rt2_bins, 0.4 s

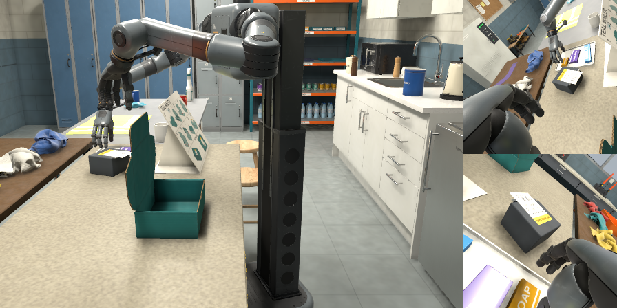R 536 -375 853, -1 0 -100, 36 93 0, 86, tips 17 -5 124, 28 98 125, 6 98 125, -17 98 121. L 495 199 1112, -1 0 -100, -42 91 0, 69, tips 17 -4 123, 27 -89 124, 6 -89 124, -16 -90 121. Base. Camera 564 1477 1325, -29 -91 -29, -95 31 0

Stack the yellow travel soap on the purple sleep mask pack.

0 133 125 99 128 128 131 25 128 128 128 128 128 128 128 128 128 128 128 128 128 128 128 128 128 128 73 128 128 128 128 128 128 128 128 128 128 128 128 128 128 128
